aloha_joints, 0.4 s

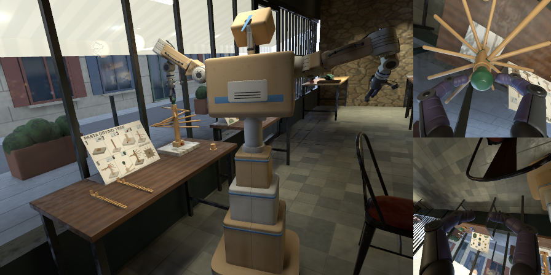R joints 64 125 -70 111 -49 25 -55, 244 -586 337, 53 16 -84, -72 60 -34, 23, tips 0 -20 130, 0 19 130. L joints 2 125 -19 97 -68 33 112, 240 600 360, 0 0 -100, -97 -26 0, 46, tips 0 32 130, 0 -31 131. Torso joints 586. Base. Camera -1306 -246 582, 89 36 -28, 35 -93 -8
[0.042, 2.188, -0.337, 1.701, -1.187, 0.577, 1.956, 0.37, 0.000, 0.032, 0.130, 0.000, -0.031, 0.131, 1.109, 2.179, -1.226, 1.936, -0.857, 0.443, -0.953, 0.18, 0.000, -0.020, 0.130, 0.000, 0.019, 0.130, 0.586, 0.000, 0.000, 0.000]

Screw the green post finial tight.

[0.033, 2.190, -0.332, 1.698, -1.188, 0.579, 1.955, 0.33, 0.000, 0.029, 0.130, 0.000, -0.026, 0.131, 1.109, 2.179, -1.226, 1.936, -0.857, 0.443, -0.953, 0.18, 0.000, -0.021, 0.130, 0.000, 0.019, 0.131, 0.586, 0.000, 0.000, 0.000]
